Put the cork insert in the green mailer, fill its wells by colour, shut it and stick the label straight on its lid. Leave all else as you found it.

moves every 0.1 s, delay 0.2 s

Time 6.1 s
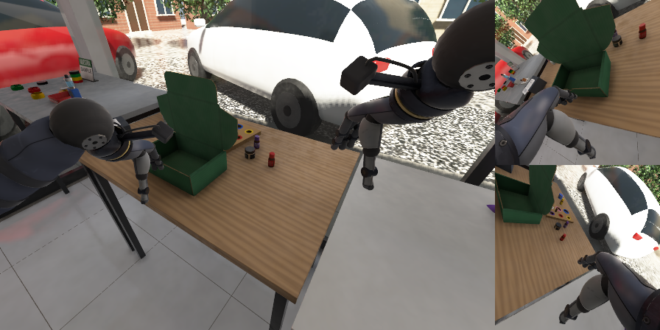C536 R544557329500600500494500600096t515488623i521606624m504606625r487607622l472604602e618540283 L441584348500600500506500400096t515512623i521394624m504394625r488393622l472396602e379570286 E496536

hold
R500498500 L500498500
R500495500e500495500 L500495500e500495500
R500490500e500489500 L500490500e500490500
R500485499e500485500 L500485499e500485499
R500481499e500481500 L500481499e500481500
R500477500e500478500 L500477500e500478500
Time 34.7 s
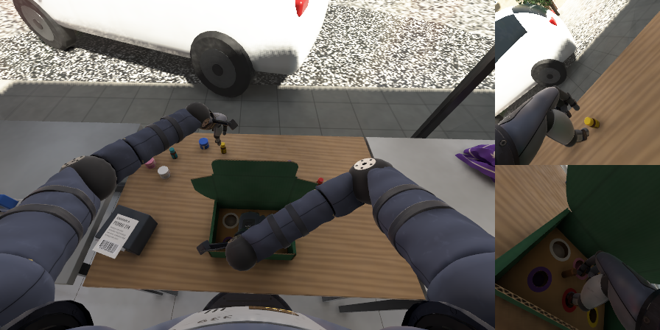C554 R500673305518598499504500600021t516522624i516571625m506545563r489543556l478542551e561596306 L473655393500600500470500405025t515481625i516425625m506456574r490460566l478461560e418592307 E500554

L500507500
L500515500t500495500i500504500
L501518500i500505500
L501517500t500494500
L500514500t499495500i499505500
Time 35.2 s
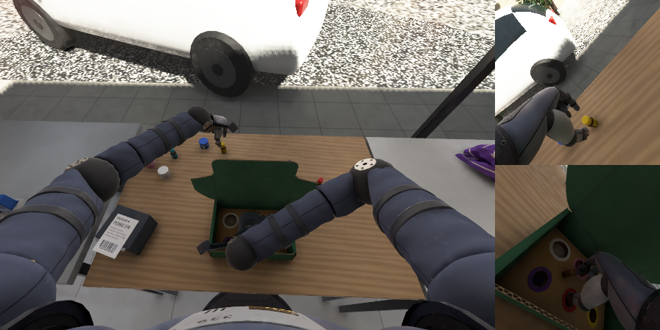C554 R500673305518598499504500600021t516522624i516571625m506545563r489543556l478542551e561596306 L473659393499600500470500405022t515479625i516427626m506456574r490460566l478461560e419593306 E500554

L500511500t499495500i499505500
L500506500t500495500i500505500
Lt500495500i500506500
Lt500495500i500506500
Lt500495500i500506500
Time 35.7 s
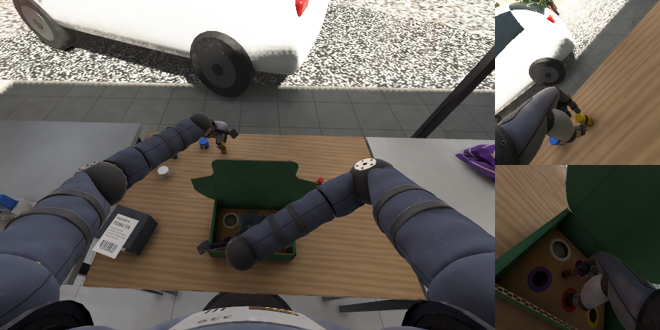C554 R500673305518598499504500600021t516522624i516571625m506545563r489543556l478542551e561596306 L473665393500600500469500405010t515471625i515434626m506456574r490460566l478461560e423596306 E500554

Lt500498499i500502499
Lt501494498i501507498m500500499r500500499l500500499
Lt501489496i502511496m500500497r500500497l501500497
Lt501486496i502513496
R500501500t500516496i501485496 L501498500m500500497r500500497l501499497
Rt500505499i500495499 L501490500i502513496m500500497r500500497l501500497
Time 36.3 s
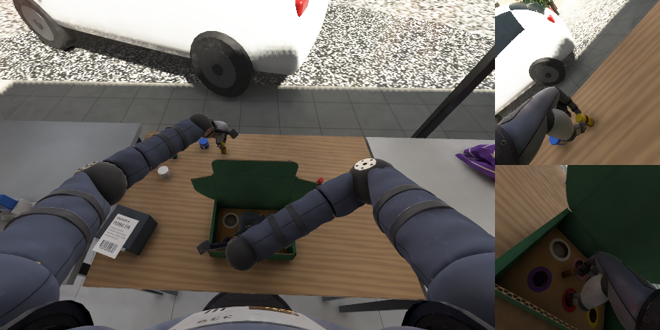C554 R500673305518598499504500600021t516522624i516571625m506545563r489543556l478542551e561596306 L473665393500600500470500405006t515468624i515439626m506456573r490460565l479461559e422596306 E500554

Rt500499500i500501500 L502480499m500500497r500500497
Rt501498500i501502500 L508469493500501500500m500500497r500500497l500500498
R500499499t501497500i501503500 L515462485
R500493499t500496500i500504500 L525463477500502500500m500500497r500500497l500500498e488491501
R500485500t500497500i500503500 L533469471
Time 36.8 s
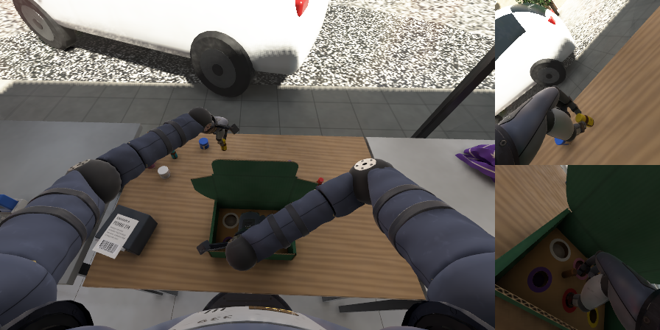C554 R500673305518598499504500600023t516520624i515573625m506545563r489543556l478542551e561596306 L474659392500600500469500405005t515468624i515439625m506456569r491460561l479461555e419594306 E500554

R500481500m500499502r500499502l500499501 L537474468499502500500m500500497r499499498l500499498
R501479500t499501500i499500500m500499512r501497510l501497509 L539477469500503500500
R501478500t499506500i499495500m500499510l501497508e502489506 L541477470m500500497r500499499l500499499
R502476500500499500500t499502500i499498500m500500508r500499507e503487507 L542477471499501500500
R508470500500497501500t500506499i500495499m500500502e512482507 L542475474m500499498r500499499l500499499
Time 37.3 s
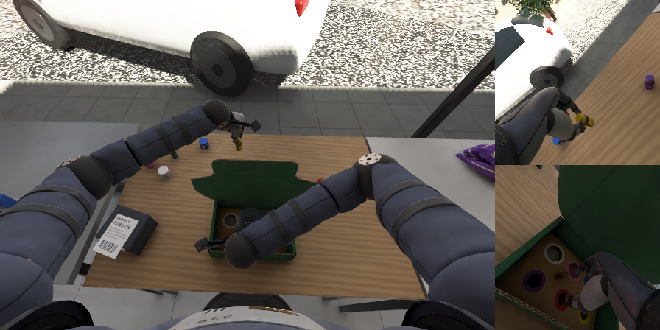C554 R500665305518598499504500600028t516517624i516577625m506543566r490541559l478541553e562593307 L492640376500600501466501406005t515468624i515439625m506456565r490459558l479460552e417592306 E500554

R517466499499494501500t500499500i500501500e524476507 L542473475
R533477498499490502500t500498500e542473502 L541471475
R547492498499486503500e560472493 L539470474r500499499
R552503498499485503500e568472484 L536469470
R552507499498486503500e572478470 L533469467
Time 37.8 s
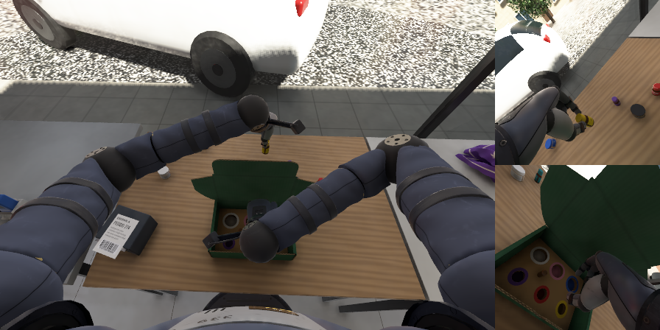C554 R505651305516599500497500600022t515521624i515574625m506543574r490540566l479539559e574582310 L513628363500600500465500406006t515467624i515439625m507455562r490458557l478458551e431589311 E500554

R551503501498488503500e577484453 L529471463
R551498504499491503500e575486438 L526473460
R552496506500493502500e566486429 L523476456500501500500e521484505
R552497509499493501500e552481430 L519481452500502500500e515473509
R547501517499491502500e536479441 L511491449500503500500e509469510
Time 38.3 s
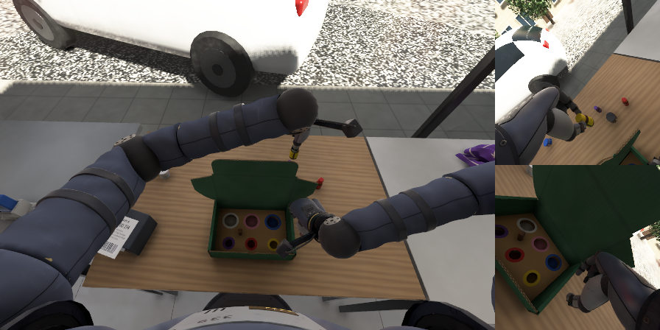C554 R533651304510599501472502596025t515519624i515575625m506543574r490540566l479539559e613570289 L530611344500600500465500406006t515467624i515439625m507455562r490458556l478458551e445584313 E500554

R541504527499489503500e522481458 L503502449499504500500e506486504
R530503537499488503500 L492516454499505500500
R519499547499487503500 L484528459499506500500
R510497552499488503500e491489523 L479537467499506500500
R504496552499489502500e488490529 L477540474499505500500
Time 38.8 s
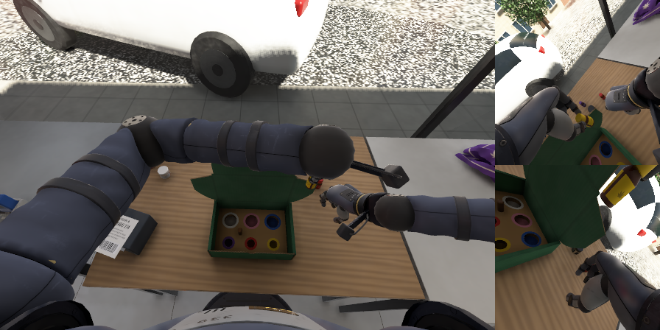C554 R560652317506600501453502588025t515519624i515575625m506543574r490540566l479539559e629561263 L536608315500600501459501409006t515467624i515439625m507455562r490458556l478458551e449577316 E500554

R501499543499490502500e486491530 L480537480499505500500
R500501534500492502500e484490530 L484532485500504500500
R501503529500494501500e482486531 L486530488500503500500
R501507524500496501500e483493526 L484536489500503501500
R500512518500497501500 L482545489500503501500
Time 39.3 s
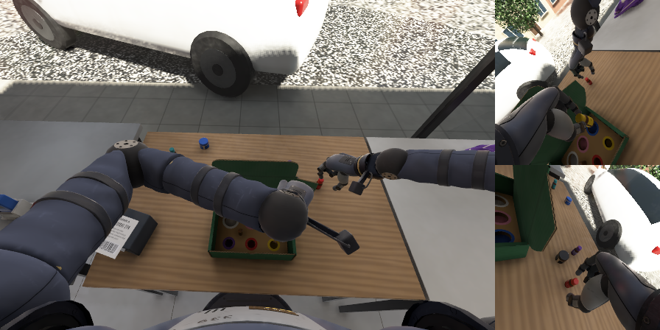C554 R563651341501600500437501577025t515519624i515575625m506543574r490540566l479539559e623554278 L525627301500600500450500413006t515467624i515439625m507455562r490458556l478458551e439588312 E500554

R500510509e495510506 L485547491499503500500e480517487
L491543494e486513488
R501501499 L496535496500501500500e493512490
L499525498e497510493
R500500500 L499514501e498505497
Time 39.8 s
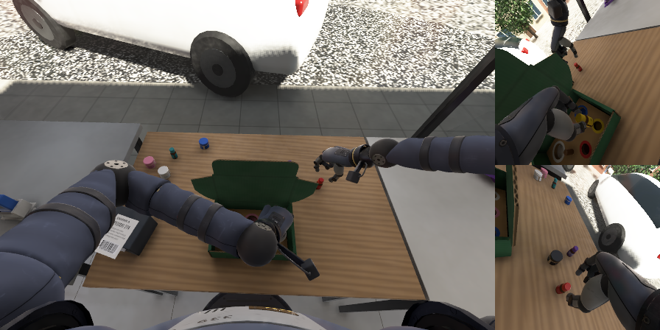C554 R564655349500600500433500574025t515519624i515575625m506543574r490540566l479539559e618555285 L518651296500600500446499416006t515467624i515439625m507455562r490458556l478458551e429597306 E500554

hold
hold
hold
hold
hold
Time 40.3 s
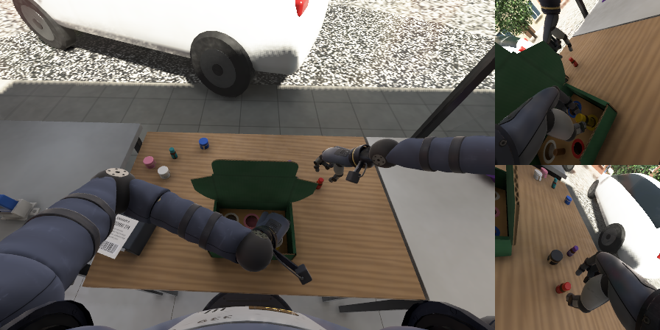C554 R564655349500600500433500574025t515519624i515575625m506543574r490540566l479539559e618555286 L517658296500600500446500416006t515467624i515439625m507455562r490458556l478458551e428600304 E500554

R500507500e501508498 L500501500502500498500
R500515500t500504500i500496500e499516500 L501503499503500497500
R501518500t500505500i500495500e499519499 L501504499
R500516501i500495500e499518498 L500505500
R501514500t500504500i500495500e499516498 L500506499
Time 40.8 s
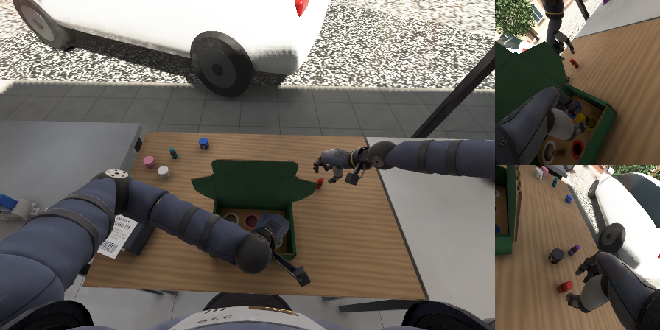C554 R564657349500600500433500574025t515519624i515575625m506543574r490540566l479539559e618558285 L517658296501600502446502416006t515467624i515439625m507455562r490458556l478458551e427601303 E500554

R500511500t500503500i500495500 L500507499
R500506500t500503500i500495500 L500508500
Rt500504500i500495500 L499507500
Rt500504500i500495500 L499504500
Rt500504500i500495500
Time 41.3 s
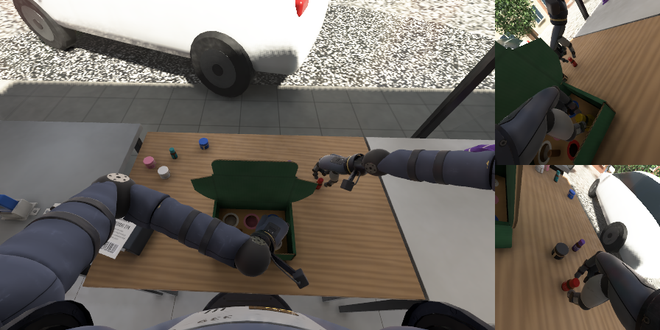C554 R564665350500600500433500574015t515525624i515567626m506543574r490540566l479539559e617565285 L517662296502600502446503416006t515467624i515439625m507455562r490458556l478458551e427602302 E500554

Rt499504500i500494500
Rt500504500i501494500
Rt500502500i500497499 L500500500
Rt501507498i501493497m500500499r500500499l500500499
R500499500t501512496i502489495m500500497r500500497l501500497 Lt501490497i502510497
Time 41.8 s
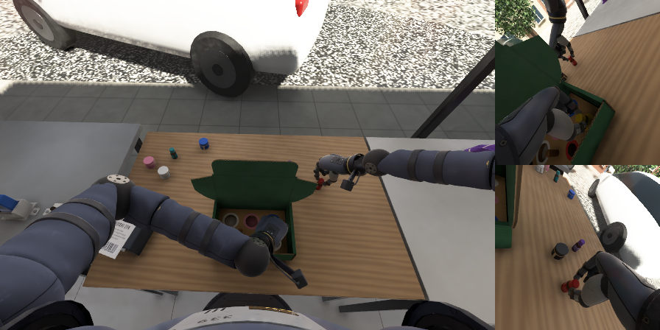C554 R564665350500600500433500574007t515530625i515561626m506543574r490540566l479539559e617565285 L517663296502600502446503416006t515467624i515439625m507455562r490458556l478458551e427603302 E500554

R500491500t501513496i502488496e504500495 Lt500497499i500503499
R500481499t501513496i502487496m500500497r500500497e510498487 Lt500501500i500499500
R501469493m500500497r500500497l501501498e513490484 Lt500502500i499498500
R502462485500499500500m500500497l501501498 L500498499t500503500i500497500
R503467471t502513496m500500497r500500497l500500498 L500492499t500504500i500496500
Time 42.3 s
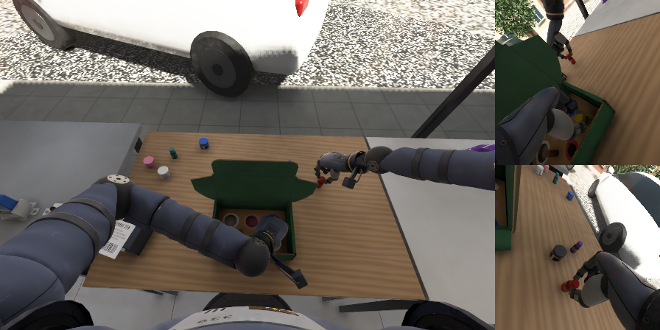C554 R564661349500600500433500574006t515531624i516560625m506543571r490540563l479539556e619565282 L517663296502600502446503416007t515469624i515438626m507455562r490458556l478458551e427603302 E500554

R502478456m500500497l500500498 L499484500m500500502r500501502l500501501
R497482450m500500497r500501497l500500498 L496474501500500499500t500510500i500490500m500503504r500503503l501503503e495488508
R492484450 L490468503499499498500t500517500i500483500m500501506r500502506l501502505e489484509
R485488451m500500497r500501498l500501498 L476468507498498497500t500517500i500484500m500500506l500501503e471481505
R478494453 L463471510496497496500m500500506r500500503l500500502e454478499
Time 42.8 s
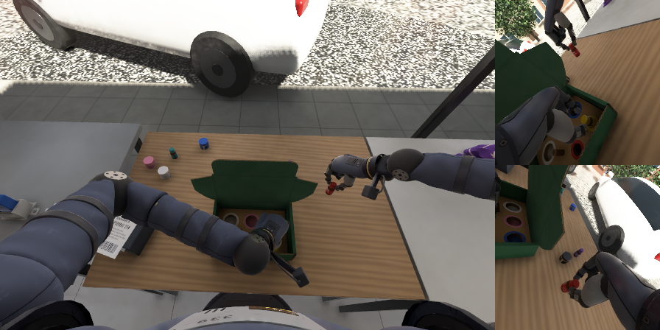C554 R564646332500600500433500574006t515531624i516559625m506544566r490540559l479540553e629558265 L516656296503600502446504416016t515474625i515432626m507455564r490459558l478460552e426600304 E500554

R468499461m500501498r500501498 L454478513496497495500m500500505r500500502l500500502e442476490
R459501469 L450485514496497494500m500501504r500500502e436473481
R453500477 L449488514495497494500r500500502e435471473
R450499482 L449489513495497494500r500500502l500500502e438468466
R449498485 L449488512496497495500r500500502
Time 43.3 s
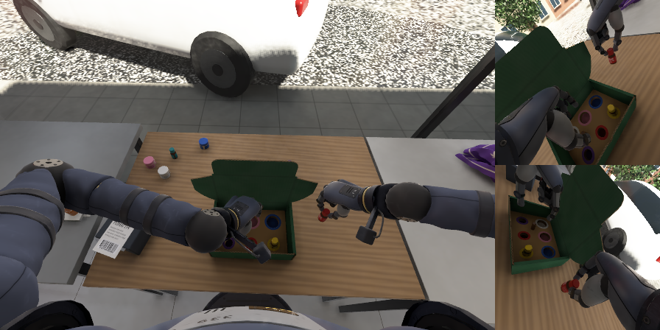C554 R550643309500600500433500574006t515531624i516560625m506544563r490542556l478541551e631561258 L497643302511599497450503413040t515491625i515416626m507456573r490460563l478461557e400587301 E500554

R448497487 L450484511497497496500
R448499487e462529547 L453479510498498497500l501500501
R449502488e456530545 L456473510
R450508490e451533538 L460470513
R453515491e451534529 L465469518501501503500
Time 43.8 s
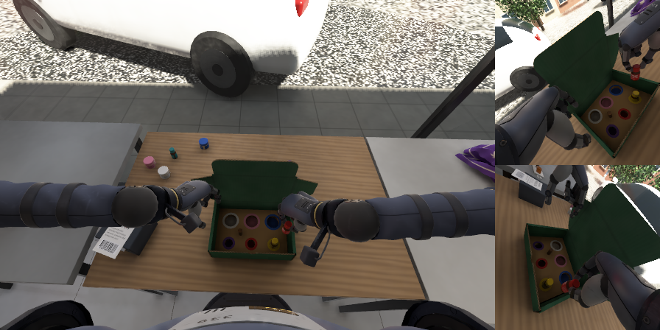C554 R522642301500600500433500574006t515531624i516560625m506545563r490542556l478541551e617575282 L470634308520597491455501411040t515492625i515416626m507457574r490460566l478461559e370569279 E500554

R466524493e463530514 L473478529504503506500
R480530496e478524502 L481491540506505509500
R492528499e490517496 L491505546507506510500
R499522500e497510495 L498516548507506510500
R501512500 L501523547507505510500
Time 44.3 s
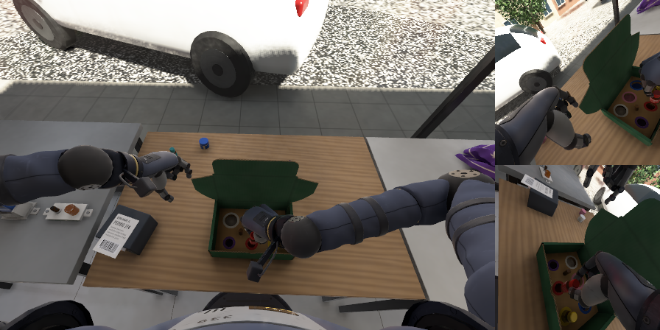C554 R500652297500600500433500574006t515531624i516560625m506545563r490542556l478541551e596591294 L452621322513599496451502413040t515492625i515416626m507457574r490460566l479461559e364556269 E500554

L502524546507505509500
L502524545507505509500e522506533
L502525545507505509500
L503523546507505509500
L503523547507505509500
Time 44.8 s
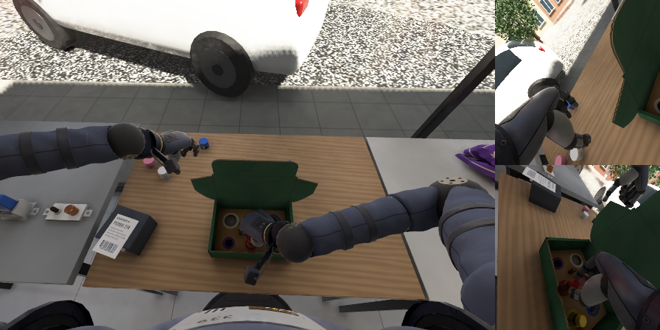C554 R500658297500600500433500574006t515531624i516560625m506545563r490542556l478541551e595594293 L452632349495600508442503419040t515492625i515416626m507457574r490460566l479461559e374559287 E500554

L503521548508505510500
L502521547508505510500e531508526
L501521547508506510500
L501520548508506510500
L500523545508505509500
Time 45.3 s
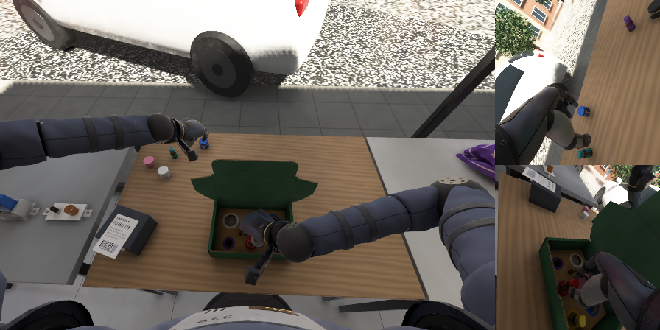C554 R500658297500600500433500574006t515531624i516560625m506545563r490542556l478541551e595594293 L453644375479595522433502425040t515491625i515416626m507457574r490460566l479461559e390564302 E500554

L500524541507505508500
L500523528505504506500
L500520515503502504500
L500512505
L500504501
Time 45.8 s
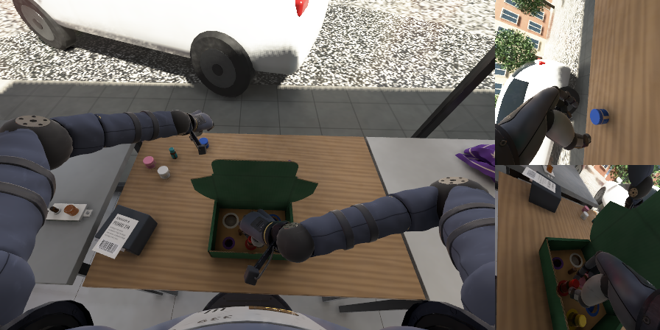C554 R500658296500600500433500574006t515531624i516560625m506545563r490542556l478541551e595594293 L452656399467588536426500432040t515491625i515416626m507457574r490460566l479461559e408572311 E500554

L499500500
hold
hold
hold
R501501501501500501500
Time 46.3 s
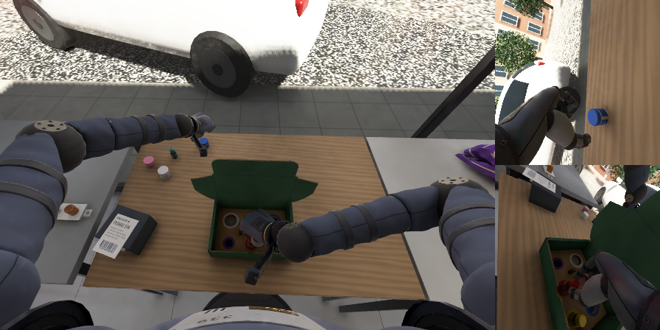C554 R500658297500600500433500574006t515531624i516560625m506545563r490542556l478541551e595594293 L452659400466587537426500433040t515491625i515416626m507457574r490460566l479461559e411574312 E500554

R501503502502500501500
R501505501502500501500
R500505500
R500506500
R500507500
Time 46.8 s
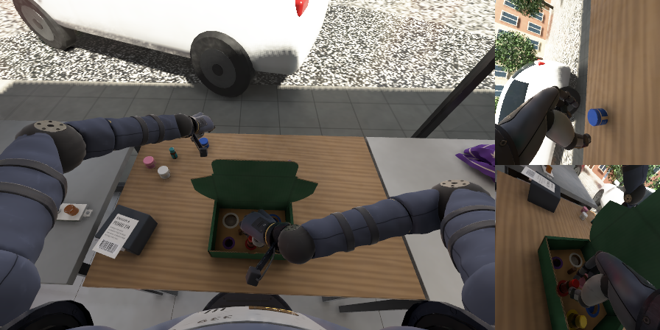C554 R500659297499600502433498574006t515531624i516560625m506545563r490542556l478541551e596595292 L452659400466587537426500433040t515491625i515416626m507457574r490460566l479461559e411574312 E500554

R500507500
R500507500
R500505500
hold
hold
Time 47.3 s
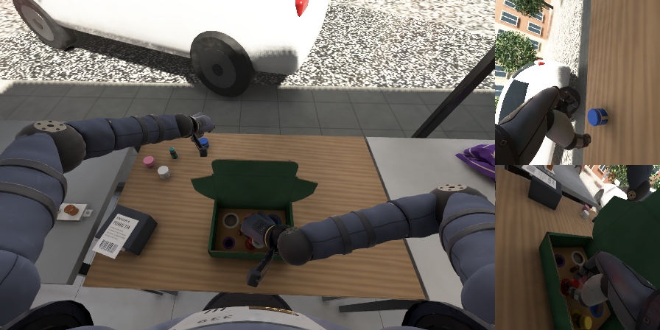C554 R500663297499600502433497574006t515531624i516560625m506545563r490542556l478541551e596597290 L452659400466587537426500433040t515491625i515416626m507457574r490460566l479461559e411574312 E500554

hold
L500508500
L500515500t500497500i500503500
L501518500t500496500i500504500
L501516500t500496500
L500514499t500496500i500504500
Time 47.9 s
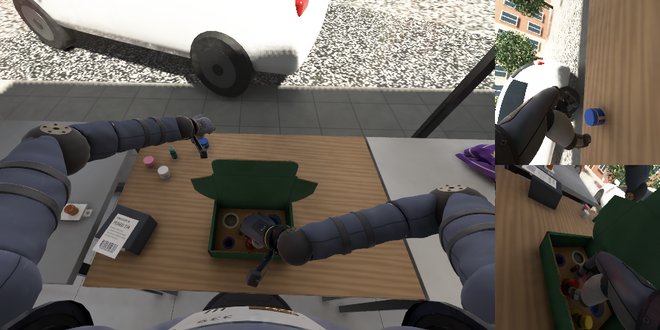C554 R500663297499600502433497574006t515531624i516560625m506545563r490542556l478541551e596597290 L452661400466587537426500433040t515491625i515416626m507457574r490460566l479461559e412577312 E500554

L500511500t500497500i500505500
Lt500497500i500505500
Lt500496500i500506500
L500500500t500496500i500506500
Lt500496500i500506500
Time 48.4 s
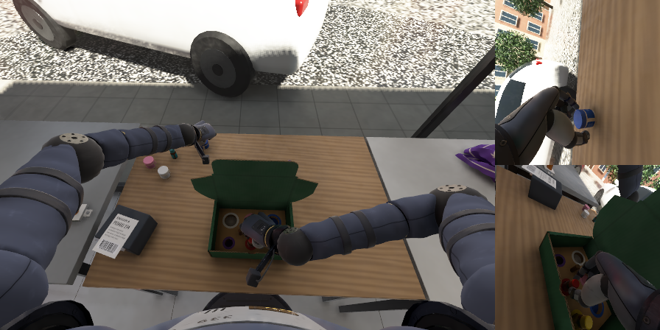C554 R500663297499600502433497574006t515531624i516560625m506545563r490542556l478541551e596597290 L453669400466587537426500433030t515486625i515423626m507457574r490460566l479461559e416581311 E500554

Lt500496500i500506500
Rt503513497i502488496r499501500l500501500 Lt500495500i500507500
Lt500498499i500503499
Lt501493499i501507498m500500499r500500499l500500499
Rt501510497i501491497 L500498500t501488498i502512497m500500497r500500497l500500497
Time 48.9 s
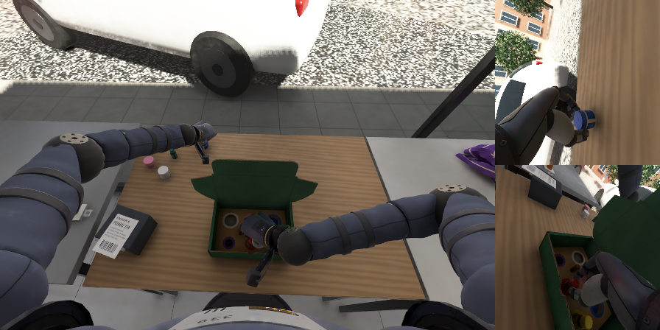C554 R500663297499600502433497574006t516531624i516560625m506545563r490542556l478541551e596597290 L453669400466587537426500433022t515481625i515431626m507457574r490460566l479461559e416581311 E500554

Rt500503499i501497499 L500490500t501486498i502513497e496491502
Rt499499500i500501500 L500480498500501500500t500486497i501514496m500500497r500500497l501500497e489483502
Rt500498500i500502500 L501468491500503500500t501486497m500500497r500500497l501499498e477476499
R499498499t500497500i500503500 L502460482500507500500m500500497l501499498e467470495
R499492499t500496500i499504500 L503459471500511500500i502513497m500500497r500500497l500500498e462467490
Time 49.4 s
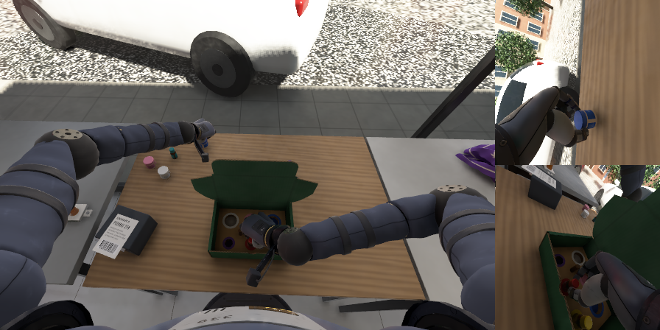C554 R500663297499600502433497574008t516530624i516561626m506545563r490543556l478542551e596597290 L453665400467587537425500433021t515480624i516432626m507457571r491460563l479461556e414578311 E500554

R500484500i499504500m500500502r500499502l500499501 L503463461500514500500e461467485
R504475500t499490500i499511500m500497504r501498504l501497503 L502467455500516500500m500500497r499500497l500500498
R509469502t499493500m500499507r500498506l500499504 L501470453499517500500
R521469505m500500504r500500504l500499503e523474500 L499473451499517500500t500486498m500500497r500499498l500499498
R534470508m500501506r500500503l501500505e535465492 L495474451499517500500
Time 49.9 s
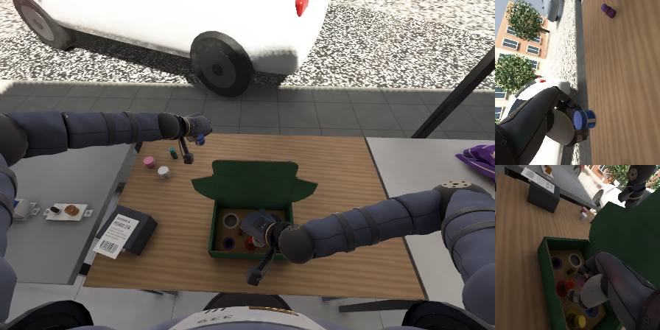C554 R500657297498600502433497574016t516524625i515568626m506544565r490541558l478540552e597594291 L454645384475586545413500451021t515480624i515432625m507457567r491460559l479460553e394562305 E500554

R543477509m500500505r500500502l501499504e543463479 L491476450499516500500
R548485511r500500502e545464468 L488477450499514500500i502514496m500499499r499498499l500499499
R549488512r500500502l500500502e542464462 L485480450499513500500e475475466
R547485513r500500502 L484482450499513500500e475480461
R542478514 L487486448499514499500e478484460
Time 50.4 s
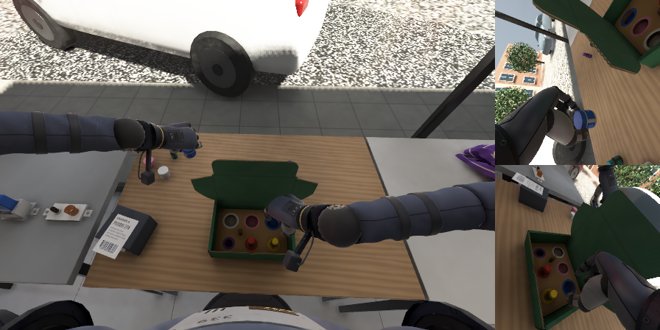C554 R519643302499600502433497574025t515519624i515575626m506543574r490541564l479539559e616576283 L450630357489586550402500479021t515480624i515432625m507457564r490459557l479459551e377545291 E500554

R537471514 L492491447499514500500e480493461
R530464516499500499500 L503498448499515500500e483510466
R524462521 L516504450499516500500e488519477
R517470530 L529509459499516500500e497521498
R511482540499500500500 L539513470499515500500e506519520
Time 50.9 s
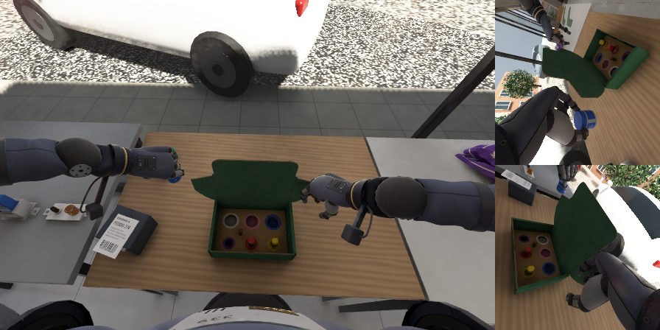C554 R540631308499600502433497574025t515519625i515575626m506543574r490541566l479539560e631558262 L445624332501586551400500502021t515480625i515432625m507456563r490458556l478459551e364542269 E500554

R507503545 L546515480499513500500e514523535
R504520546 L550514488500511500500
R500529543 L552514493500510500500
R497531541 L553514496500509500500
R494531540 L552514498500508499500
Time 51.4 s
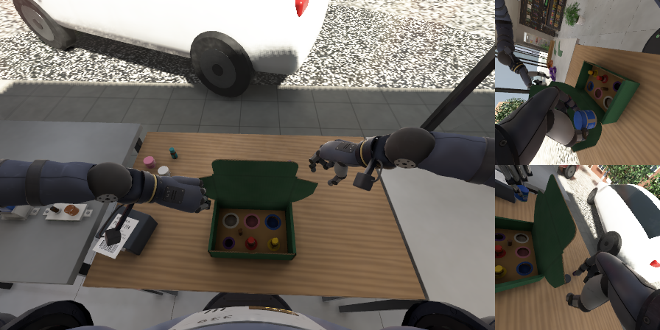C554 R548624330499600501433499574025t515519625i515575626m506543574r490541566l479539560e628554268 L468630313515587548405500531021t515480625i515432625m507456563r490458556l478459551e369554280 E500554

R491530541 L551515500500508499500
R488528542 L550518502500508500500
R486526542500500499500e469511535 L549521504500507500500
R485527539e466511534 L546525504500506499500
R484528535 L542529504500506499500
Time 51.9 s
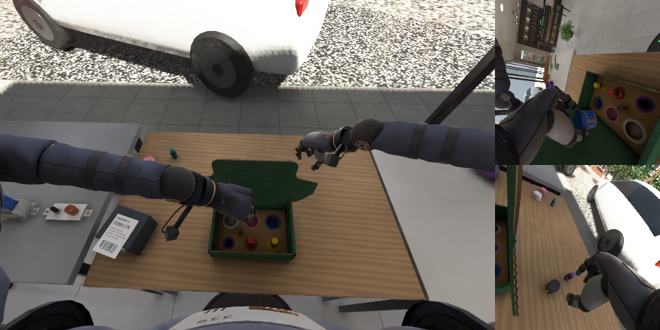C554 R544641353499600501433499574025t515519625i515575626m506543574r490541566l479539560e616561287 L497639312523587544411500546021t515480625i515432625m507456563r490458556l478459551e392567303 E500554

R488526523500501500500 L531534503500504500500
R494520511 L519535502501503500500
R499512502 L508530501
L501522500
R499500499 L498512499
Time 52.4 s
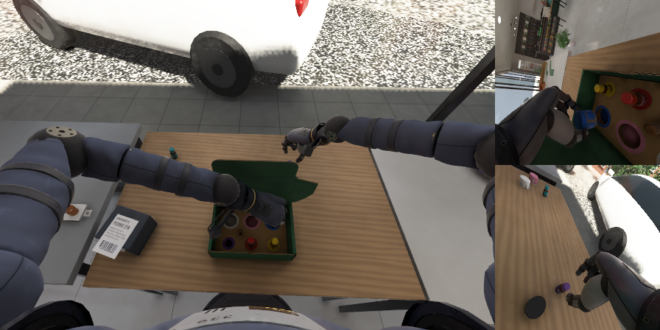C554 R538654369500600500433500574025t515519625i515575626m506543574r490541566l479539560e602568300 L517656313527587542416500554021t515480625i515432625m507456563r490458556l478459551e414578311 E500554

hold
R500500500
hold
R501501500
R500507500 L501501499500500501500
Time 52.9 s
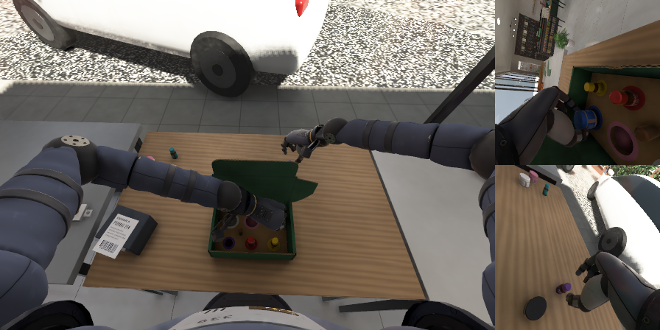C554 R538655369500600500433500574025t515519625i515575626m506543574r490541566l479539560e602568300 L518662313527586542416500554021t515480625i515432625m507456563r490458556l478459551e415582311 E500554

R500514500t500505500i500494500 L501503498
R501517500t500504499i501495499l500500499 L501505499500500501500
R501517500t500509498i501491498m500500498r500500498l500500498 L501506500
R500514501t500504500i500494500m500501500r500500501l501500500 L500506500
R500511500i500498501 L500506500
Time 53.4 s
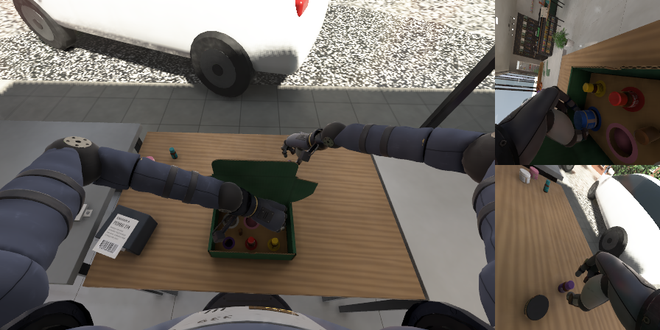C554 R538660369500600500433500574020t515522624i515571626m506543574r490541566l478539560e600572300 L518663313526587542416499554021t515480625i515432625m507456563r490458556l478459551e416583311 E500554

Rt500501501i500498501l500500501 L500507500
R500501500t500503500i500495500 L500507499
Rt500504500i500494500m500500501 L500505499
Rt500504500i500494500
Rt500504500i501494500
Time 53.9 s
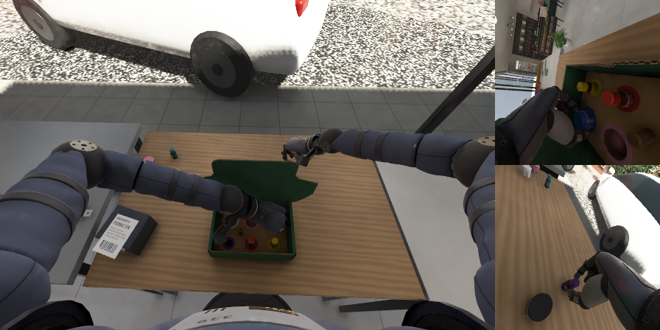C554 R538665369500600500433500574013t515527624i515566626m507544574r490541566l479539560e599575301 L518667313526587542416499554021t515480625i515432625m507456563r490458556l478459551e417585310 E500554

Rt500501500i501497499
Rt500505499i501493498m500500499r500500499l501500499
Rt501510497i502489496m500500497r500500497l501500497
R500499500t501513496i502488496 Lt500489498i501510498r500499500
R500491499t501513496m500500497r500500497l501500497 Lt500496499i500503499
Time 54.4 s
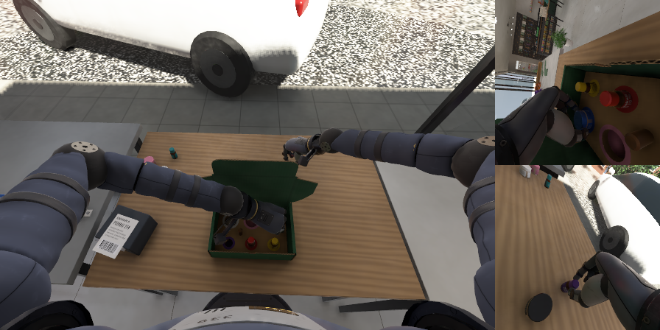C554 R538665369500600500433500574008t515529625i516560626m507544574r490541566l479539560e599575301 L518668313526587542416499554021t515480625i515432625m507456563r490458556l478459551e417586310 E500554

R501480498t501514496i502487495m500500497r500500497l501500497e507485500 Lt500501500i500499500r500501500
R507470490m500500497 Lt500502500i500498500r500501500
R513465480m500500497r500500497l500500498 L500498500t500503500i500497500
R519468469i501487496m500500497r500500497l500500498 L500491500t500504500i500496500
R524475460 L500483499i500495500m500501503r500501502l500501501
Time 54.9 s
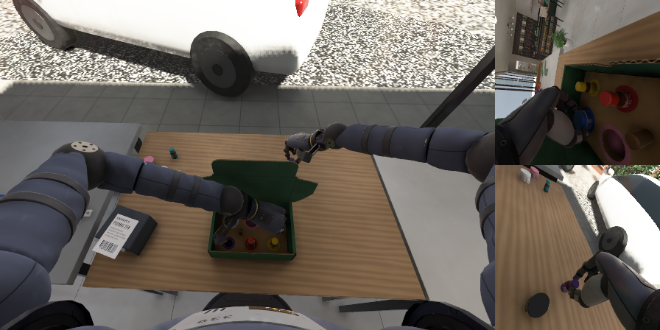C554 R539659369500600500433500574006t515531624i517559625m507544570r490540562l479539555e603569299 L518668313526587542416499554023t515481624i515430625m507456563r490458556l478459551e417586310 E500554

R526483455m500500497r500501497l500501498 L498472499t500510500i500488500m500500506r500501504l500502505
R525487454 L494463499t500507500m500501507l500501504
R524489452m500500497e528488459 L487456498m500500506r500501506l501501506
R521489451e525488457 L482452497t500501500m499500505
R516488449m500501498r499501499l500501499e522494453 L477451497r500500504l501501504
